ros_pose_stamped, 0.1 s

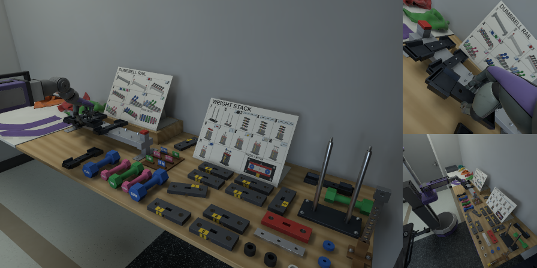R 672 42 142, -1 -1 -100, 100 3 -1, 28, tips 14 25 122, 24 68 123, 6 69 122, -8 28 65, -17 31 56. Base. Camera -146 -1029 630, 81 42 -41, 47 -88 2
pose: {position: {x: 0.6718, y: 0.0424, z: 0.1419}, orientation: {x: 0.696, y: 0.718, z: -0.005, w: 0.001}}
gripper: {position: 0.0285}
thumb: {thumb_x: 0.0145, thumb_y: 0.0250, thumb_z: 0.1216}
index: {index_x: 0.0237, index_y: 0.0683, index_z: 0.1234}
middle: {middle_x: 0.0057, middle_y: 0.0686, middle_z: 0.1223}
ring: {ring_x: -0.0078, ring_y: 0.0279, ring_z: 0.0648}
little: {little_x: -0.0167, little_y: 0.0311, little_z: 0.0562}
base: {forward: 0.0000, left: 0.0000, turn_left: 0.000}

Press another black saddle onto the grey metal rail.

pose: {position: {x: 0.6920, y: 0.0435, z: 0.1420}, orientation: {x: 0.580, y: 0.814, z: -0.002, w: -0.001}}
gripper: {position: 0.0137}
thumb: {thumb_x: 0.0170, thumb_y: 0.0490, thumb_z: 0.1136}
index: {index_x: 0.0219, index_y: 0.0538, index_z: 0.1203}
middle: {middle_x: 0.0054, middle_y: 0.0572, middle_z: 0.1184}
ring: {ring_x: -0.0079, ring_y: 0.0279, ring_z: 0.0639}
little: {little_x: -0.0161, little_y: 0.0309, little_z: 0.0575}
base: {forward: 0.0000, left: 0.0001, turn_left: 0.000}
